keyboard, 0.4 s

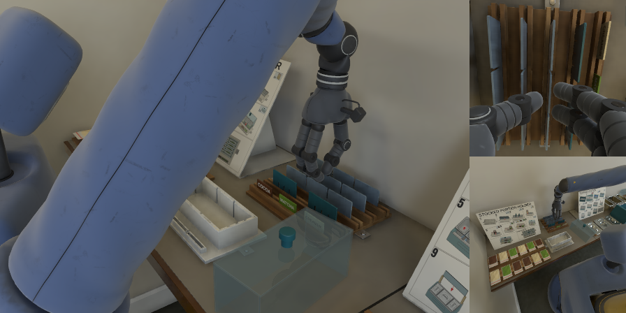R 178 436 842, -5 100 -3, -84 -5 -54, 11, tips 0 -18 176, 15 16 178, -15 16 178. Base. Camera 518, 0 44 90, 100 1 0

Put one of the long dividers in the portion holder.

> a3 f28 w1 q1 j1 x8 thumb 0 5 0 index 0 -5 0 middle 0 -5 0
